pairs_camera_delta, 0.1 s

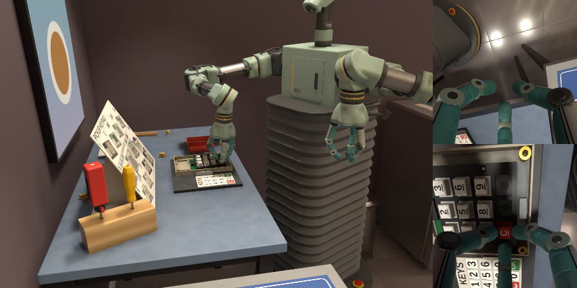R 18 53 1380, -5 91 41, 92 20 -34, 20, tips 0 -19 145, 17 9 146, -14 8 145. L 357 29 1017, 3 93 36, 40 31 -86, 25, tips 0 20 147, 18 -10 147, -18 -10 147. Base. Camera 1446, -4 -94 -35

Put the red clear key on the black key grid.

R: position x=-1 y=-13 z=-5 rotation rx=+0.0 ry=+0.0 rz=-0.1 grip=+2 thumb thumb_x=+0 thumb_y=-4 thumb_z=+1 index index_x=+0 index_y=+0 index_z=+0 middle middle_x=+0 middle_y=+0 middle_z=+0 | L: position x=+0 y=+0 z=+0 rotation rx=-0.1 ry=+0.0 rz=+0.0 grip=-1 thumb thumb_x=+0 thumb_y=+0 thumb_z=+0 index index_x=+0 index_y=+0 index_z=+0 middle middle_x=+1 middle_y=+0 middle_z=+0 | base forward=+0 left=+0 turn_left=+0.0
